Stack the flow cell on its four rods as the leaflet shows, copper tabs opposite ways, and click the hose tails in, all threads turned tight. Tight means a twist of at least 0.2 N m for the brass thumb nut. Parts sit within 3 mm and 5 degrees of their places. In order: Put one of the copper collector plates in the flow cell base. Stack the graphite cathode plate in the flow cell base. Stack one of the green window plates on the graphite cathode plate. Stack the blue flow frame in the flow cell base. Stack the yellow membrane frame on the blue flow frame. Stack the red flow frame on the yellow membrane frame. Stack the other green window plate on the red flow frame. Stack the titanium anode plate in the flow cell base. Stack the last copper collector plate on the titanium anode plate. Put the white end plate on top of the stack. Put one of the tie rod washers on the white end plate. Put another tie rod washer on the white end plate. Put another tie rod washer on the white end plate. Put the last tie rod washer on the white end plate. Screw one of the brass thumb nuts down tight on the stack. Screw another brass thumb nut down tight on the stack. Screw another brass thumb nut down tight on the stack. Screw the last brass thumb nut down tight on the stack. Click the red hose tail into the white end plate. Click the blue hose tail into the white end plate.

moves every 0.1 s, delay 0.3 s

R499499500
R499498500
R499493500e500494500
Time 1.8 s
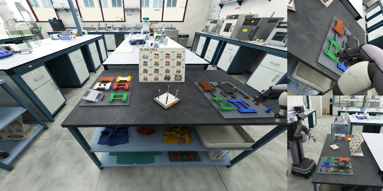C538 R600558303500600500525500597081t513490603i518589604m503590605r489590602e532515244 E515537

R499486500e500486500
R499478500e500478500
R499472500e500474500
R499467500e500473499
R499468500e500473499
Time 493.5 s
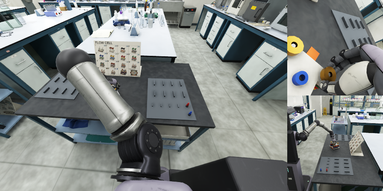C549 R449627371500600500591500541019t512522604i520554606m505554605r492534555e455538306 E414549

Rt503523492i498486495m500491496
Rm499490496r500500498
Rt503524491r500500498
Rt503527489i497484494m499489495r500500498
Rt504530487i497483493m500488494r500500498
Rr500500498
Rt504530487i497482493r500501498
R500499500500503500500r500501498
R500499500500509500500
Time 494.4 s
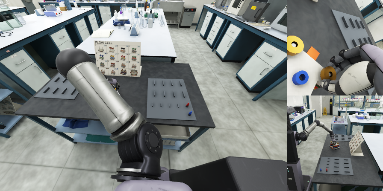C549 R449627371500600500591500541017t512524604i521554606m505553605r492534550e455538306 E414549

R500499500500514500500
R500499500500517500500r500501499
R500499499500519500500
R500499499500519500500t508530487m499487494
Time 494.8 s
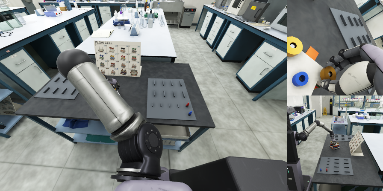C549 R449627371500600500593500536017t511524604i522554605m505553605r492535548e455539306 E414549

R500499499500519500500
R501498499500519501500
R501498499500516501500t512530487
hold
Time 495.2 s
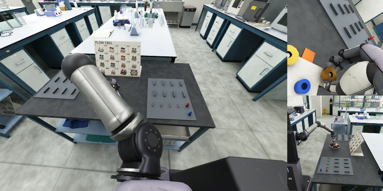C549 R448627371500600500599500516016t508524604i522552605m505554605r492536547e454543308 E414549

R500498498500505500500
Rt515530486i495485494m499485493
hold
Rt516530486
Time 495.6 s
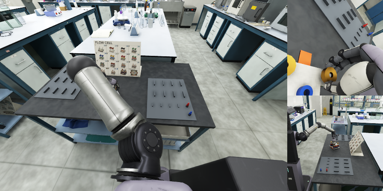C549 R449627371499600500600501500016t506525604i522551605m505554605r492536547e454546311 E414549

hold
R501498498501502500500t517530486i496483493
R501498498501505500500
R501499498500508500500
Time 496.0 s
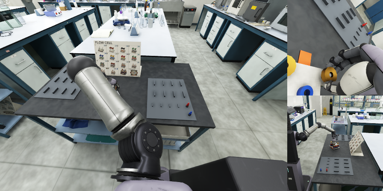C549 R448627371500600500600500499016t506525604i521552605m505554605r492536547e454547311 E414549

R501499499500511500500t518531486
R500499499500511500500
R500498499500512500500
R500498499500510500500t519531485
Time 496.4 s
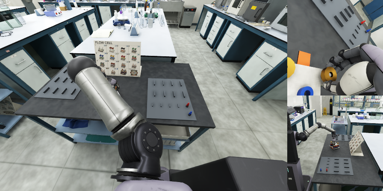C549 R448627371500600501600500494016t507525604i521552605m504554605r492536547e454547311 E414549

hold
hold
Rt519531485i495481492
R501499500
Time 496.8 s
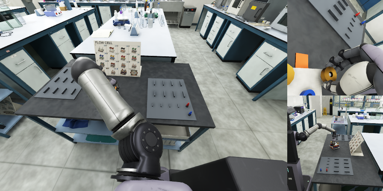C549 R448627371500600500599500483016t507525604i522552605m504554605r492536547e454550313 E414549

hold
hold
R501499500500504501500
R501499500500507501500
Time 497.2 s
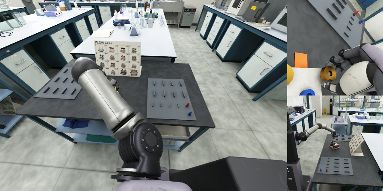C549 R448627371500600500598500482015t508525604i521553606m504552604r492536547e454551313 E414549

R501499501500510500500i495479491m501488494
R501498501500511500500
R501498501500512500500
R502499503501511500500i503482494m500491496
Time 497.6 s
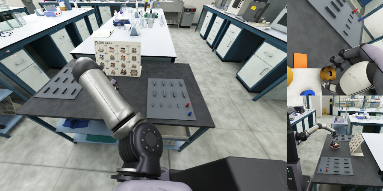C549 R448627371500600500597500478015t509525604i521554606m504551604r492536547e455551314 E414549

R502499504501508500500
hold
Ri499479491m499493496
hold
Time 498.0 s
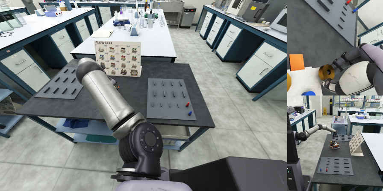C549 R448627371500600500594500466014t511526604i516555606m505549603r492536547e456554316 E414549

hold
hold
R501500500500500500500
Rt515529486i502479493m500494498
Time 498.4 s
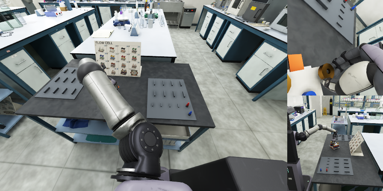C549 R448627371500600500593500464013t511526604i515555606m505548603r492536547e456554317 E414549

hold
hold
Rt511527486i498476490m500501500
Rt510525487i497476490m500498498
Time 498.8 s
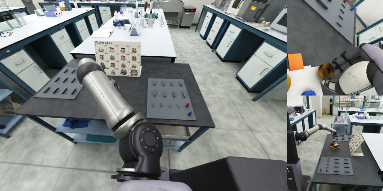C549 R448627370500600499593500464011t513527604i517556606m504546602r492536547e455554316 E414549

hold
Rt507517493i497484495m500498499
Rt502504499i498497499m500501501
Rt500499500i499502500m500503502
Rt501498500i500503500m500505502
Rt502498500i500504500m500506501
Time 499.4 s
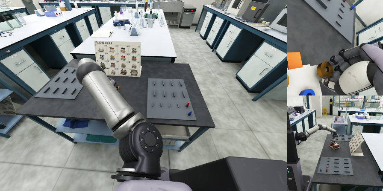C549 R447627370500600499593500464009t514527604i521556606m504541599r492536547e455554316 E414549

Rt502496500i500505500m500509502r500500501
Rt501494500i500503499m501515504r500499504
Rt500494500i500500499m501518505r500498505
Rt499497500i500498499m501519505r500498506
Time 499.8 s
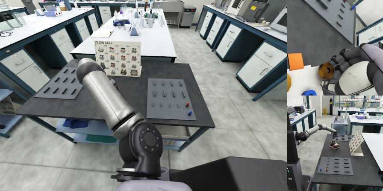C549 R448627370500600499593500464015t513524604i520559606m504543600r492536547e456554316 E414549

Rt499500501i500498500m501508502
Ri500498500m500500501r500500503
Rm500496500r500500502
hold
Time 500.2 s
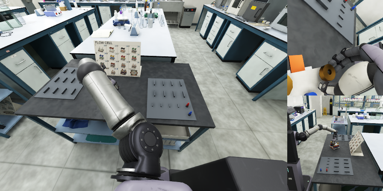C549 R448627370500600499593500464030t514519604i520561605m505560605r492534552e455554316 E414549

hold
Rm500499500
hold
hold
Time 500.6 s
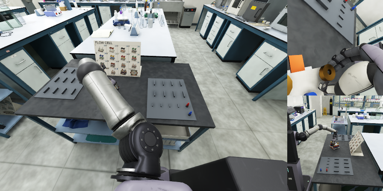C549 R448627370500600500593500464028t513519605i520559605m505560605r492534555e455554316 E414549

R500499498501501500500
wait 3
R508486500500499500500t500502500i500498500m500498500
R518475500500498500500
R536475496500496500500
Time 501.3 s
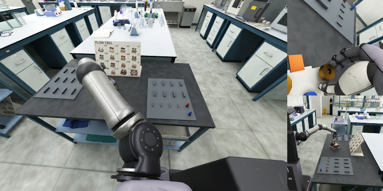C549 R448627370500600500593500463027t513519605i520559605m505559605r492534555e455554316 E414549

R554484491500494500500t500502499
R564493488500492500500
R568498487500491500500
R569501487500491500500e522470492
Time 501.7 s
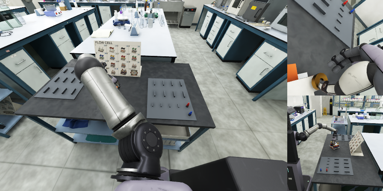C549 R453622370500600500594500465025t513520605i520558605m505558605r492534555e458547314 E414549

R569502487500492499500e523474494
R569503487500492499500
R569503487500492499500
R568503487500491499500
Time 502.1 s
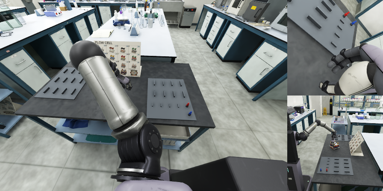C549 R474620367499600501597501474024t513521604i520557605m505557605r492534555e464534310 E414549

R568503487500491500500e521488500
R568503487500492500500e522491503
R568504487500492500500e518495505
R568504486500492499500e514500507
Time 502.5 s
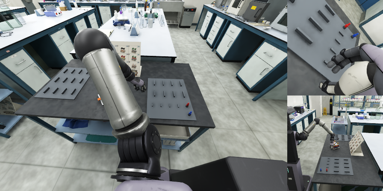C549 R497622363499600500599501484024t513521604i520557605m505557605r492534555e471528309 E414549

R568503487501491499500e517501509
R568503487501491499500e519503511
R568503487500492499500e523505514
R568503487500492499500e528506515
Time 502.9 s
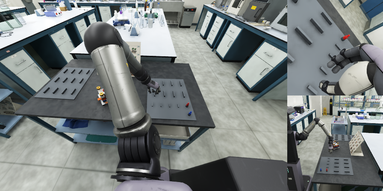C549 R520623359499600500600501493024t513521604i520557605m505557605r492534555e477526310 E414549

R567503487500492499500e532507515
R563503488501492499500e535507513
R558502489501493499500e535508511
R550502490500494499500e528510511
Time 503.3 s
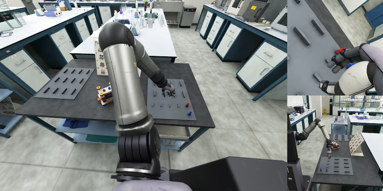C549 R543625355499600500600501503024t513521604i520557605m505557605r492534555e485527314 E414549

R540502492500495499500e518513511
R532502493500496499500e509516512
R528501494500496499500e505517512
R526501494e505518513
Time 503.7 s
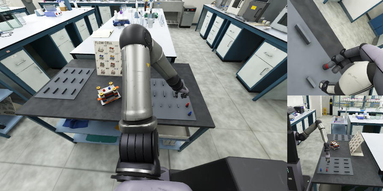C549 R563626352499600501599501512024t513521604i520557605m505557605r492534555e496529318 E414549

R524505495500497499500e505520514
R521513497500497499500e506525516
R515516498e505523514
R508512499e503516509
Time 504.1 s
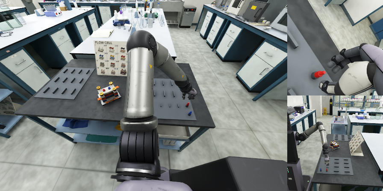C549 R574627350499600500599501516024t513521604i520557605m505557605r492534555e500533322 E414549

R503505498501499500500e502507504
Re500503502
hold
hold
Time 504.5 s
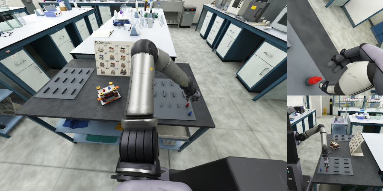C549 R580631349500600500598500518024t513521604i520557605m505557605r492534555e501541326 E414549

hold
hold
hold
hold
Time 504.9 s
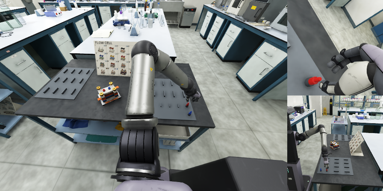C549 R580632349499600501598500519024t513521604i520557605m505557605r492534555e502541327 E414549

R498499500
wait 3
R498507498
R497515497
R497520497
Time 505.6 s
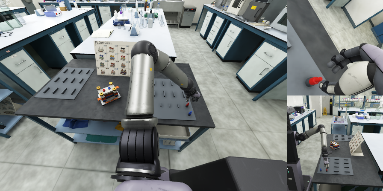C549 R580632349499600501598500519024t513521604i520557605m505557605r492534555e501541327 E414549

R498520498499500499500
R499518498
R499516499
R499511498
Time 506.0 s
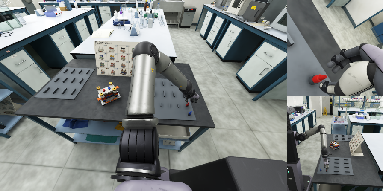C549 R579636349499600501598501519024t513521604i520557605m505557605r492534555e502543327 E414549

hold
hold
R499500499
hold
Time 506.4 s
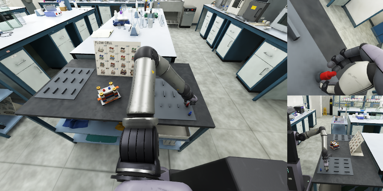C549 R579641349500600500598500519024t513521604i520557605m505557605r492534555e503547329 E414549

hold
Rt500504500i500495500m500495500
hold
Ri500495500m500494500
Rt500503500i500495500m500494500
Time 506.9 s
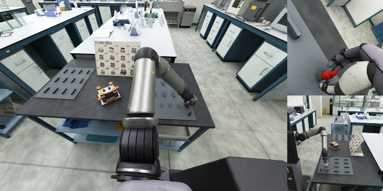C549 R579642349500600500598500519024t513521604i520557605m505557605r492534555e503548330 E414549

Rt500503500i500495500m500494500
Rt500503500i500495500m500494500
Rt500504501i500494500m500494500
Rt500499500i500494500m500499499
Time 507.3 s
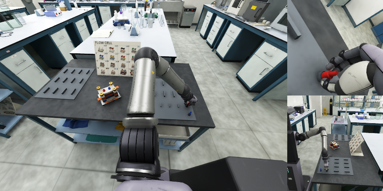C549 R579642349500600500598500519013t513525604i520551606m505550606r492534555e503548330 E414549

Rt500503499i499498499m500498498
Rt500508497i499497498m500496497r500500499
Rt500510497r500500497
hold
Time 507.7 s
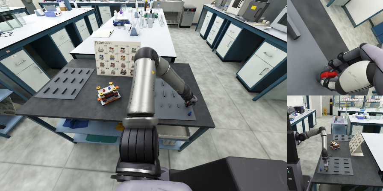C549 R579642349500600500598500519009t513525605i521546606m505547606r492534555e503548330 E414549

Rt501508498
Rt501507498r500500498
Rm499495498r500500498
hold
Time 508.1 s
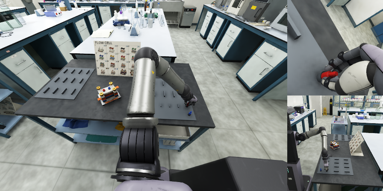C549 R579642349500600500598500519007t513527604i520547605m506547605r492534553e503548330 E414549

Rr500500498
hold
R499497499e496502501
R497489499r500501498e493497499
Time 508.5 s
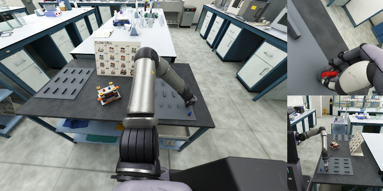C549 R579642349500600500598500519007t513527604i520547605m505547605r492534551e503548330 E414549

R493481500e484494498
R479477503501498500500e475488495
R465479505500495500500e465487493
R449482509500493500500t500507498m500496499r500501499e454488490
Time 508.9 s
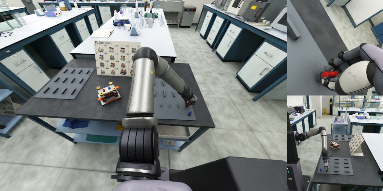C549 R579640349500600500598500519007t513527604i520547605m505547605r492534549e502548330 E414549

R440484511500491500500e448488486
R434485512500491500500e445489481
R433485512500491500500t500509497i498495498m500495497r500501500e446490477
R433485512500491500500t500510497e443496474
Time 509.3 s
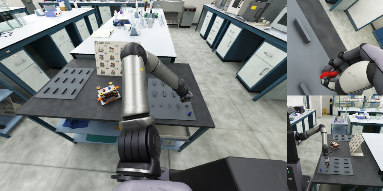C549 R567634351500600501597500524007t513527604i520547605m505547606r492535547e492543327 E414549

R433485512500490501500e440505471
R433485512500490501500e438512468
R432486512499491500500e441517465
R432486511499491500500e445518461
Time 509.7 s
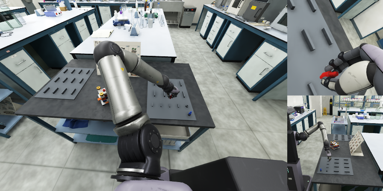C549 R545629356501600501594499534007t513527604i520547605m505547605r492536547e473539320 E414549

R432486509499491500500t500507498i500496499m500496499e451518458
R432485507500491500500t500508498e458518456
R432485507500491501500t500507498e464517456
R432485507500491501500
